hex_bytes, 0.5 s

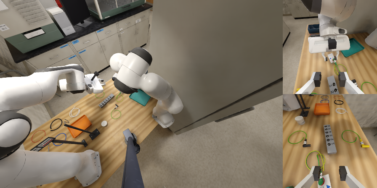R -243 773 542, -60 60 -52, -66 -1 75, 37. L -328 647 492, 71 51 48, 56 0 -83, 34. Camera 897, 0 86 50, 100 0 0

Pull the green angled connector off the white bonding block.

4E179A73B9FC6AA6521A7800800800800800800930
